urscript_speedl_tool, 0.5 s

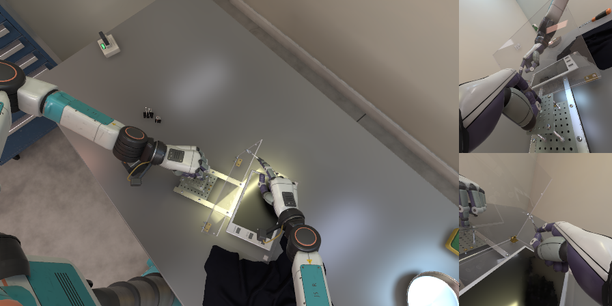R 30 834 220, -44 81 38, 15 -35 92, 0, tips 33 78 94, 28 116 113, 5 29 74, -8 26 68, -19 29 65. L -145 816 247, 33 94 -12, -94 34 9, 0, tips 22 -44 80, 18 -49 119, 6 -36 87, -9 -31 78, -20 -32 71. Camera 886, -7 93 36, 100 8 0

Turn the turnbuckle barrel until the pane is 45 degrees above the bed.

speedl(in_tool([-0.024, 0.050, 0.004, 0.00, 0.00, 0.00]), a=5) # right
rq_move(255) # right
set_thumb([0.000, 0.000, 0.000]) # right
set_index([-0.003, 0.007, -0.003]) # right
set_middle([0.000, 0.000, 0.000]) # right
set_ring([0.000, 0.000, 0.000]) # right
set_little([0.000, 0.000, 0.000]) # right
speedl(in_tool([0.000, 0.000, 0.000, 0.00, 0.00, 0.00]), a=5) # left
rq_move(255) # left
set_thumb([0.000, 0.000, 0.000]) # left
set_index([0.000, 0.000, 0.000]) # left
set_middle([0.000, 0.000, 0.000]) # left
set_ring([0.000, 0.000, 0.000]) # left
set_little([0.000, 0.000, 0.000]) # left
